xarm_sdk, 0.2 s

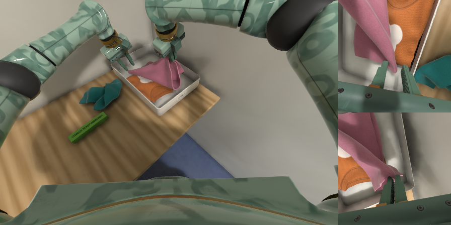R 617 -33 163, 31 -19 -93, 62 -71 34, 4. L 651 176 100, 12 -21 -97, -64 73 -24, 30. Base. Camera 163 -2 484, 50 -2 -87, -3 -100 0
right.set_servo_cartesian([617.2, -32.6, 162.5, 159.8, -5.8, 43.3])
right.set_gripper_position(32)
left.set_servo_cartesian([651.2, 175.6, 100.5, -166.2, -3.0, -139.4])
left.set_gripper_position(232)
base.move(0.0, 0.0, 0.0)

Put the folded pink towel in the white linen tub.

right.set_servo_cartesian([617.3, -38.5, 151.7, 159.7, -5.8, 43.3])
right.set_gripper_position(0)
left.set_servo_cartesian([651.1, 175.6, 100.5, -166.2, -3.0, -139.4])
